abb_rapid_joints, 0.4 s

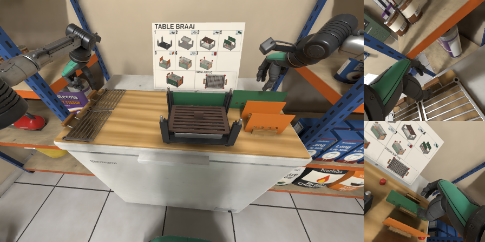R joints 104 58 -87 101 60 -63 50, 630 -239 139, 15 0 -99, 99 0 15, 36, tips 15 21 124, 24 72 126, 7 72 126, -10 40 66, -21 39 59. L joints 101 36 -89 38 55 -92 91, 656 483 76, -1 -4 -100, 0 -100 4, 48, tips 15 -15 124, 24 -78 125, 7 -78 125, -10 -40 66, -21 -39 59. Torso joints 203. Base. Head 5 36. Camera 163 8 401, 69 8 -72, 9 -100 -2
T_ROB_R: MoveAbsJ [104.0,58.2,-87.0,101.2,59.8,-63.5,49.6], vmax, fine, tool0;
T_ROB_R: g_MoveTo 36.0;
T_ROB_R: Set_thumb [15.2,21.3,124.1];
T_ROB_R: Set_index [23.7,72.3,125.7];
T_ROB_R: Set_middle [6.6,72.2,125.6];
T_ROB_R: Set_ring [-9.6,40.4,66.3];
T_ROB_R: Set_little [-21.5,39.0,59.5];
T_ROB_L: MoveAbsJ [100.5,36.2,-89.2,38.5,54.6,-92.3,91.1], vmax, fine, tool0;
T_ROB_L: g_MoveTo 48.0;
T_ROB_L: Set_thumb [14.6,-15.2,124.2];
T_ROB_L: Set_index [23.9,-78.3,125.1];
T_ROB_L: Set_middle [6.7,-78.0,125.0];
T_ROB_L: Set_ring [-9.8,-40.2,65.9];
T_ROB_L: Set_little [-21.3,-38.9,59.3];
Set_torso [202.9];
Set_base [0.0,0.0,0.0];
Set_head [5.4,35.8];

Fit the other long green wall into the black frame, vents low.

T_ROB_R: MoveAbsJ [103.3,58.6,-87.2,101.0,59.2,-62.7,49.5], vmax, fine, tool0;
T_ROB_R: Set_thumb [15.3,21.9,124.5];
T_ROB_R: Set_index [23.5,73.0,125.2];
T_ROB_R: Set_middle [6.6,72.1,125.7];
T_ROB_R: Set_ring [-9.6,40.4,66.5];
T_ROB_R: Set_little [-21.3,38.9,59.5];
T_ROB_L: g_MoveTo 47.7;
T_ROB_L: Set_thumb [14.6,-15.3,124.2];
T_ROB_L: Set_index [23.9,-78.8,124.7];
T_ROB_L: Set_middle [6.6,-77.9,124.9];
T_ROB_L: Set_ring [-9.9,-40.3,66.0];
T_ROB_L: Set_little [-21.0,-38.9,59.3];
Set_base [0.0,-0.1,0.0];
